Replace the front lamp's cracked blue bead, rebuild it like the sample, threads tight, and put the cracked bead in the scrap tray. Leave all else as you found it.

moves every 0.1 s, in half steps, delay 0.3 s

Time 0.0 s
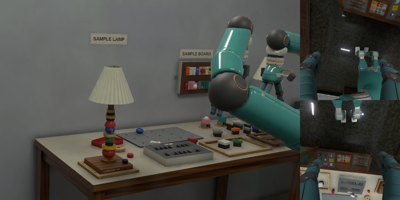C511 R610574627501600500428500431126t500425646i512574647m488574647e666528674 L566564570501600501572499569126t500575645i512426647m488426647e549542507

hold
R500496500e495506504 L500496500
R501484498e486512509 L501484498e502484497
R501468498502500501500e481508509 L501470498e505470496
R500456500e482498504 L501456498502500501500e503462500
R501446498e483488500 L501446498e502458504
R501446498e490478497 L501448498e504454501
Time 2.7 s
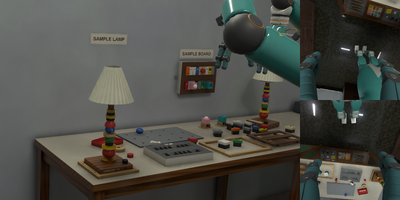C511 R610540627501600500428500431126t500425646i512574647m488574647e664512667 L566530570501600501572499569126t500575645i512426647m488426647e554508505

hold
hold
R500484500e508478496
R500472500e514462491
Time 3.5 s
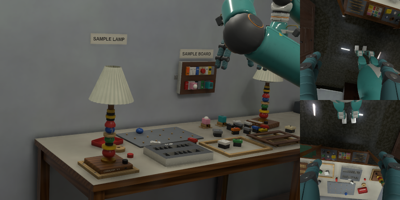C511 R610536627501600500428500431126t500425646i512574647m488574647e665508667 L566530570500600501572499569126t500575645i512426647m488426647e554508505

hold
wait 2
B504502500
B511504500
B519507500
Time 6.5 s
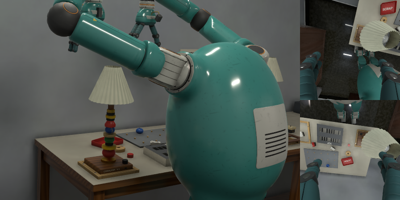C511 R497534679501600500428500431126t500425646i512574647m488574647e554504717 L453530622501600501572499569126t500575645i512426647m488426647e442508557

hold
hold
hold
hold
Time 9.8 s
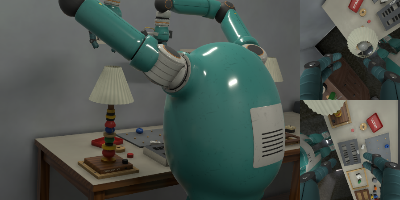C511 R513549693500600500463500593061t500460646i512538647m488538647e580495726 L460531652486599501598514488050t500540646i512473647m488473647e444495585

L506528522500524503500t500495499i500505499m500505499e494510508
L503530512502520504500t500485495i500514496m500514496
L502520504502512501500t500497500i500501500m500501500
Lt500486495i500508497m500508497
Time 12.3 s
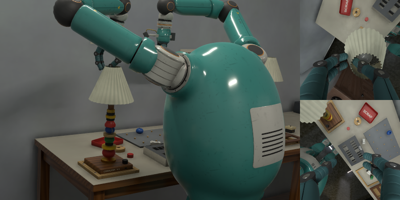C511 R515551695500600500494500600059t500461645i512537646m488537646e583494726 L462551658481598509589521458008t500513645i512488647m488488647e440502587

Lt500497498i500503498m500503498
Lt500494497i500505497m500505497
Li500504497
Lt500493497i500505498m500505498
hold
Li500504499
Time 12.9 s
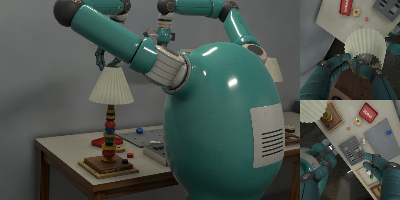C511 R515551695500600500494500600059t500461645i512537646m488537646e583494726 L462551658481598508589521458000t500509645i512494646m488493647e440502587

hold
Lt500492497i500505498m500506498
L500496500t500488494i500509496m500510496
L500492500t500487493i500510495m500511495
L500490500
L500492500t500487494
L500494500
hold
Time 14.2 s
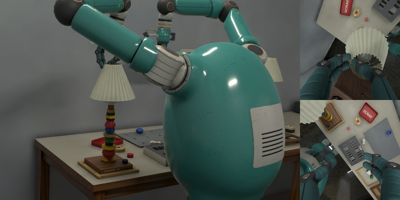C511 R515551695500600500494500600059t500461645i512537646m488537646e583494726 L462549658481598509589521458000t500508645i512494646m488494646e440501587

L502434501i500507497
L500420500t500492497i500506498m500506498
L498414499
L492412491e524462495
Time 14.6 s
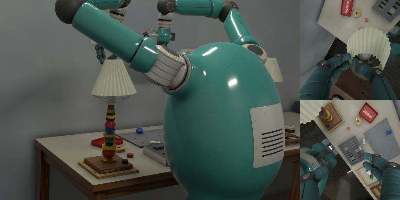C511 R515551695500600500494500600059t500461645i512537646m488537646e583494726 L462543658481598509589521458000t500508645i512494646m488494646e441499587

L480420480500498500500e529450471
Re504496498 L461450459500486500500t500493496e521466448
L442482440499476502500e502494437
R500504500 L426506428499474502500t500493497m500506497e487520433
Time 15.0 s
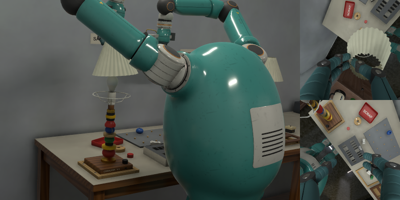C511 R515551695500600500494500600059t500461645i512537646m488537646e583494726 L462525657481598509589520458000t500508645i512494647m488494647e445492587

R497498500500500500500 L422506424502474501500e488526426
R500498500 L422510420500474500500e489530427
R500498497 L424510418500474500500e493530432
R488498486 L422510420499474502500e498528436
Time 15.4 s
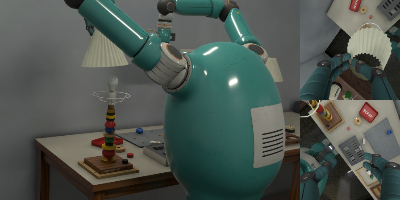C511 R516552695500600500494500600059t500461645i512537646m488537646e583493726 L450519645480598506593521471000t500509645i512494647m488494647e447489574

R470502473 L421512422499474502500
R451500456 L423510423500476500500
R436498442 L431508429500478500500
R430498436 L446506445499482502500
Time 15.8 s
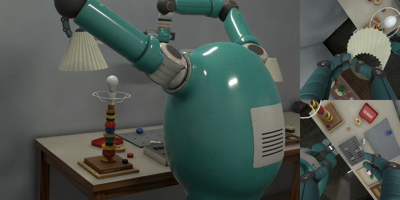C511 R515551694500600500494500600059t500461645i512537646m488537646e582493726 L434521628479598503597521490000t500509645i512494647m488494646e445496559

R429496435 L463504463499488502500
R429496435 L483502482
R429498435 L495500496500498500500
R429498435e428500439
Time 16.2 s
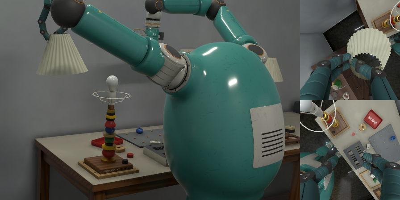C511 R502551683500600500494500600059t500461645i512537646m488537646e567492719 L419523612479598499598521506000t500509645i512494647m488494646e446502550

R430498436e432502434
R432498437e436506432
R434498441499500502500e441510432
R447500453e454512444
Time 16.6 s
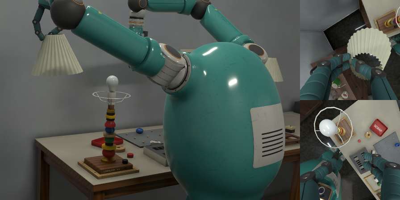C511 R486550668500600500494500600059t500461645i512537646m488537646e550491707 L416523610479598498597521509000t500509645i512494647m488494646e446502549

R465498467e470508460
R482502484e484506481 L500502500
hold
hold
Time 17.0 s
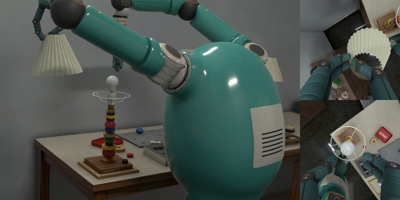C511 R474550657500600500494500600059t500461645i512537646m488537646e537493693 L416523610479598498597521509000t500509645i512494647m488494646e446502548

R502500501500500500500
R500504500
R499518502
R499534504
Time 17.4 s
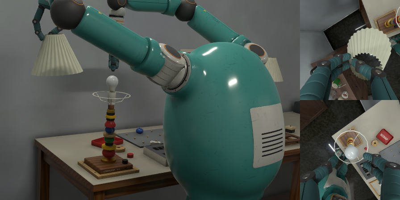C511 R470550654500600500494500600059t500461645i512537646m488537646e535494690 L416523610479598498597521509000t500509645i512494647m488494646e446502549

R499548504
R500554503
R499556502
R499552502
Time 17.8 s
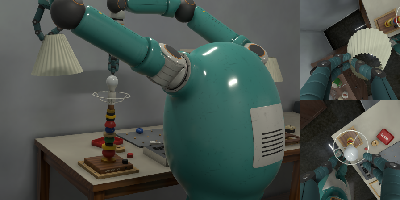C511 R470554654500600500494500600059t500461645i512537646m488537646e535496691 L416523610479598498597521509000t500509645i512494647m488494646e446502549

R500548500e494516505
R500542500t500504500i500496500m500496500e495512504
R500536500t500512500i500488500m500488500e495512504
R500530500t500512500 Lm500505498
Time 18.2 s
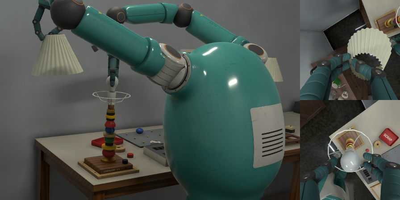C511 R470565655500600500494500600059t500461645i512537646m488537646e533501694 L416523610479598498597521509000t500509645i512494647m488494646e446502549

R500522500t500505500i500497500m500497500
R502518501t500509498i500494499m500494499
R500516500t500504500i500497500m500497500
R500514500t500509498i500493499m500493499
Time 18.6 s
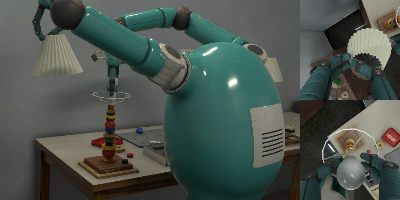C511 R470574655500600500494500600043t500470646i512529646m488529646e532503695 L416523610479598498597521509000t500509645i512494647m488494646e446503549

R500510500t500519493i500484496m500484496
Rt500503500i500498500m500498500
Rt500495502i500503501m500503501
Rt500500501i500499501m500500501
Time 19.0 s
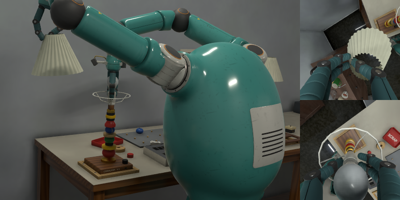C511 R470577655500600500494500600031t500476645i512525646m488525646e531505695 L416523610479598498597521509000t500509645i512494647m488494647e446503549

Rt500514495i500489497m500489497
Rt500527488i500479493m500479493
Rt500529485i500478491m500479491
Rt500526487i500479492m500481493
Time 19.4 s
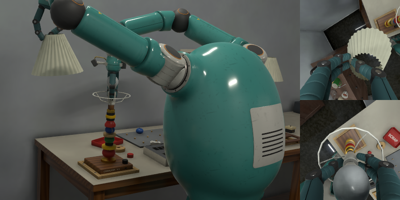C511 R470578655500600500494500600028t500477645i512523646m488522646e531505695 L416523610479598498597521509000t500509645i512494647m488494647e446503549

Rt500520491i500483494m500486495
Rt500522490i500481493m500485494
Rt500525488i500479492m500482493
Rt500528486i500477491m500480492
hold
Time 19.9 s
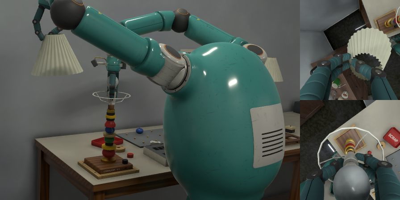C511 R470578655500600500494500600020t500481644i512519646m488517645e531505695 L416523610479598498597521509000t500509645i512494647m488494647e446503549

R499498502500494500500
R499498502500488500500
R499500502500480500500
R500500500500468500500
R500498500500452500500
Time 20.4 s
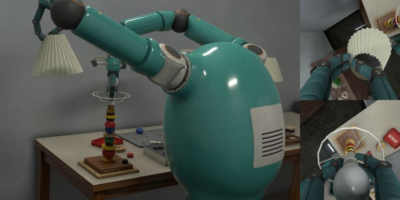C511 R470578655500600500492500600020t500481644i512519646m488517645e531506695 L416523610479598498597521509000t500509645i512494647m488494647e446503549

R499498502500436500500e500510507
R499498502500414500500
R499498502500398500500e498518509
R499498502500390500500
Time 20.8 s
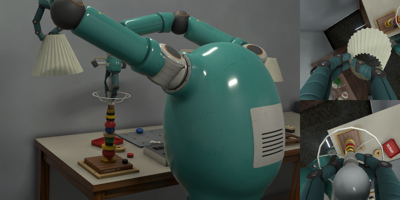C511 R470578655500600500469500595020t500481644i512519646m488517645e531507696 L417523610479598498597521509000t500509645i512494647m488494647e446503549

R497498500500388500500
R497498500500390500500e496518505
R497498500500390500500
R498498499500388500500
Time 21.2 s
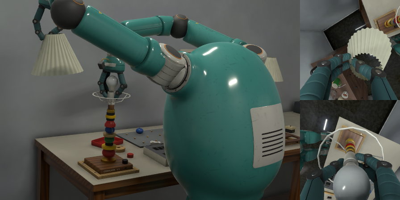C511 R470578655500600500414500551020t500481644i512519646m488517645e530511698 L417523610479598499597521509000t500509645i512494647m488494647e446502548

R498498499500388500500e495516504
R498498499500390500500
R498498496500390500500
R498498496502388501500e496510499
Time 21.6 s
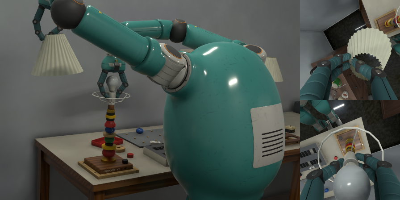C511 R470578655500600500408500462020t500481644i512519646m488517645e530516700 L416523610479598498597521509000t500509645i512494647m488494647e446502548

R498498496502388501500
R500498497500388500500
R500498497500388500500e498510499
R501498496500390500500
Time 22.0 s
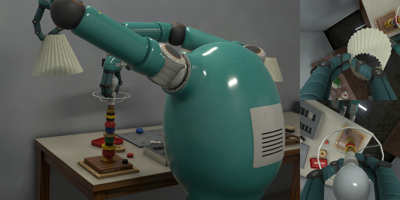C511 R469578655500600500465500406020t500481644i512519646m488517645e529519701 L416523610479598498597521509000t500509645i512494647m488494647e446503549

R501498496502390501500
R501498498502388501500
R502498497503388500500e497506500
R502498497503390500500
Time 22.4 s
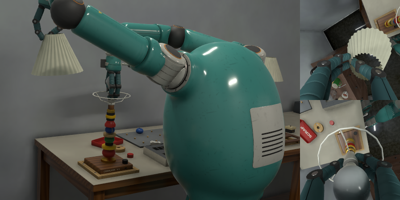C511 R469578655500600499545499411020t500481644i512519646m488517645e528522701 L416523610479598498597521509000t500509645i512494647m488494647e446502548

R501498498500388500500
R503498500500388500500e500506500
R503498500502396501500t500521491i500482493m500485494
R503498500502430501500t500508497i500494498m500495498
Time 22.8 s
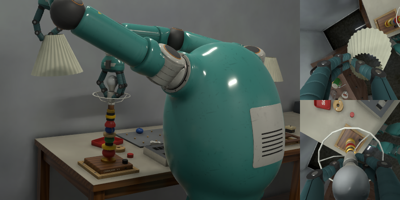C511 R469578655500600500596500473020t500481644i512519646m488517645e528524701 L416523610479598498597521509000t500509645i512494647m488494647e446503549

R502498501500468500500t500499500i500501500m500501500
Rt500498500i500502500m500502500
Rt500498500i500503500m500503500
Rt500498500i500503500m500504500
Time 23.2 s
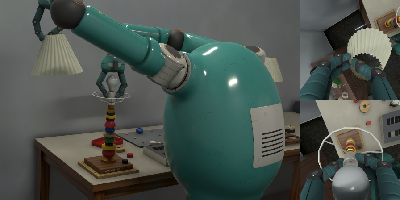C511 R470578654500600500594500534021t500480644i512520646m488517645e528526701 L416523610479598498597521509000t500509645i512494647m488494647e446502548

R500500500i500503500
R500500500500502500500t500499499
R500500500500508500500t500499500m500502500
R500500500500520500500t500498500i500501500m500503500
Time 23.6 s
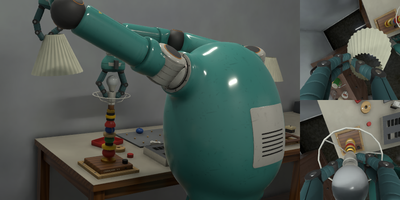C511 R470577655500600500593500536028t500477645i512523646m488521646e528526701 L416523610479598498597521509000t500509645i512494647m488494647e446502549

R498500499500556500500t500498501i500501500m500503501
R497500500500594500500t500498501e501488498
R499500502500610500500t500498501m500502501
R500500503498612499500i500501500
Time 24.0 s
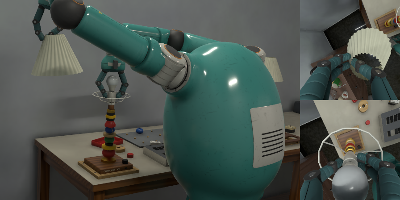C511 R470577655500600500596500529031t500476644i512524646m488523646e528526701 L416523610479598498597521509000t500509645i512494647m488494647e446502549

R500500500497612500500e504488501
R500500500499614502500
R500498500500614500500
R502502501498614499500
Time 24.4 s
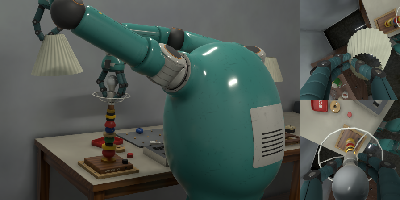C511 R469578655500600499584499446035t500473646i512525646m488526647e528524701 L416523610479598498597521509000t500509645i512494647m488494647e446502549

R502500501498612499500e503484500
R502500501500612500500
R500498500500612500500
R500500500500614500500e502484497
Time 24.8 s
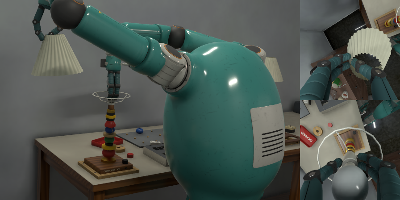C511 R469577655500600500526500403035t500473646i512526646m488526647e528522701 L416523610479598498597521509000t500509645i512494647m488494647e446502548

R500500500500614500500
R500500500497614500500
R500500500497612500500e504482498
R502500501500612500500
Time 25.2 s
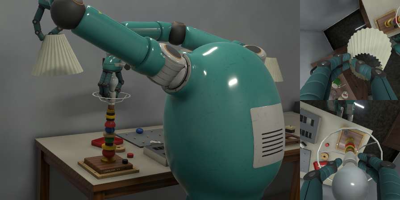C511 R470577655500600500437500423035t500473646i512526646m488526647e529518700 L416523610479598498597521509000t500509645i512494647m488494647e446502549

R503498500500612500500
R501500498500614500500e505480494
R498500499500614500500
R500500500497612500500t500504500i500497500m500496500
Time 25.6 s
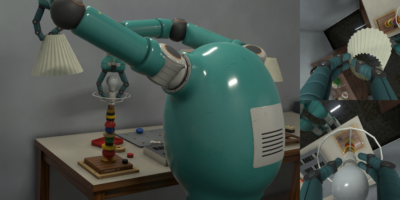C511 R470577655500600500400500496035t500473646i512526646m488526647e530515699 L416523610479598498597521509000t500509645i512494647m488494647e446503549

R501500498497612500500t500505500i500496500m500495500e504476491
R500500500500610500500t500505500m500495500
R498498499500586500500t500505500i500496501m500495500
R501502498500558500500t500501500i500496501m500495500
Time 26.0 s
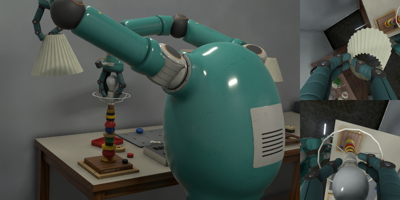C511 R470577655500600500430500572032t500475646i512525646m488524647e530511698 L416523610479598498597521509000t500509645i512494647m488494647e446502549

R500500500500530500500i500496500m500495500
Rt500499500i500494500m500500499
Rt500511497i500493498m500493498
Rt500521492i500488495m500486495
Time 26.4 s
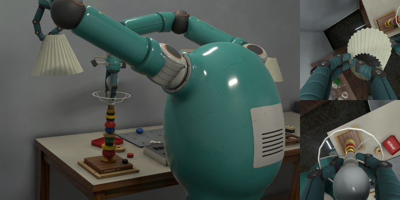C511 R470577655500600500479500598025t500478646i512521647m488520647e531507696 L416523610479598498597521509000t500509645i512494647m488494647e446502549

Rt500524489i500485493m500483493
R500500500t500519492i500487495m500486495
R500498500500474500500i500486495m500485495
R502498501500426500500
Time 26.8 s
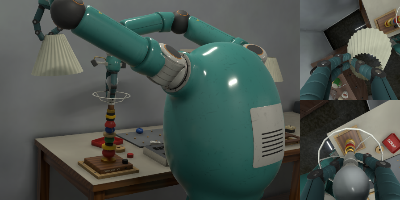C511 R470577655500600500481500598021t500480645i512519647m488518647e531507696 L416523610479598498597521509000t500509645i512494647m488494647e446502549

R500498503500392500500e497518510
R500498503500382500500
R499498502502382501500
R499498502502382501500e497518508
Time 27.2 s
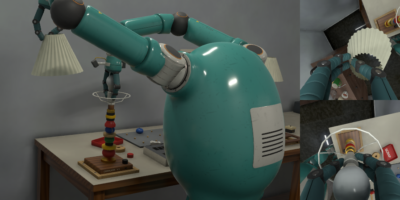C511 R470578655500600500448500585020t500481645i512518646m488518647e530509697 L416523610479598498597521509000t500509645i512494647m488494647e446502549

R499498502500382500500t500520492i500485495m500485494
R499498502500382500500t500522490i500484494m500483493
R499498502502382501500t500521491m500484494e498514503
R500498500502382501500t500520492i500486495 Li500506497m500504499
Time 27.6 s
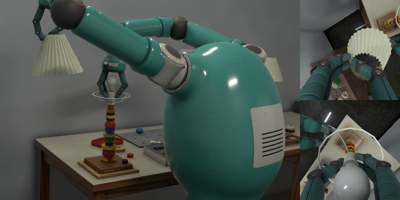C511 R470577655500600500401500514020t500480645i512518646m488518647e530513699 L417523610479598498597521509000t500509645i512494647m488494647e446502549

R498498499503382500500t500522490i500484494m500483493
R498498499501380498500t500518493i500487496m500486495e494514501
R498498499500380500500t500520492i500486495m500485494
R498498499500382500500t500522490i500484494m500483493
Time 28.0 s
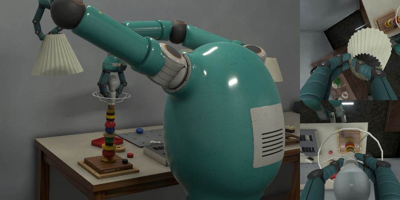C511 R470578655499600500426499433020t500481645i512518646m488518647e530517700 L417523610479598498597521509000t500509645i512494647m488494647e446502548

R498498499502382501500t500520492i500486495m500485495e498510499
R498498499502380501500t500518493m500486495
R498498499502380501500 Lm500505498
R500498500503382500500t500521491i500485495m500484494e496510499
